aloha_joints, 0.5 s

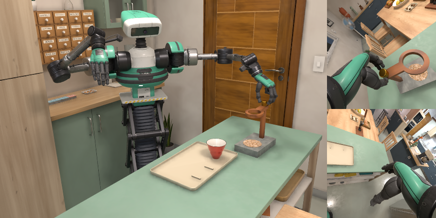R joints 84 60 -47 114 -108 100 -136, 464 -245 397, 0 0 -100, 100 0 0, 96, tips 15 -12 123, 21 106 124, 4 106 125, -13 107 122, -28 104 102. L joints 89 81 -82 90 63 -67 48, 523 526 232, 1 -1 -100, -83 -56 0, 34, tips 16 -22 125, 24 -71 125, 6 -72 125, -10 -40 62, -21 -39 56. Torso joints 340. Base. Camera 1775 -295 674, -92 22 -31, 24 97 -3
[1.545, 1.406, -1.429, 1.568, 1.103, -1.177, 0.831, 0.35, 0.016, -0.022, 0.125, 0.024, -0.071, 0.125, 0.006, -0.072, 0.125, -0.010, -0.040, 0.062, -0.021, -0.039, 0.056, 1.467, 1.052, -0.812, 1.989, -1.891, 1.749, -2.378, 1.00, 0.015, -0.012, 0.123, 0.021, 0.106, 0.124, 0.004, 0.106, 0.125, -0.013, 0.107, 0.122, -0.028, 0.104, 0.102, 0.340, 0.000, 0.000, 0.000]

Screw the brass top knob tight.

[1.585, 1.095, -1.461, 1.324, 0.899, -1.769, 1.709, 0.36, 0.015, -0.022, 0.125, 0.024, -0.071, 0.125, 0.006, -0.071, 0.125, -0.010, -0.040, 0.065, -0.021, -0.039, 0.059, 1.468, 1.052, -0.812, 1.989, -1.891, 1.749, -2.378, 1.00, 0.015, -0.012, 0.123, 0.021, 0.106, 0.124, 0.004, 0.106, 0.125, -0.013, 0.107, 0.122, -0.028, 0.104, 0.102, 0.340, 0.000, 0.000, 0.000]
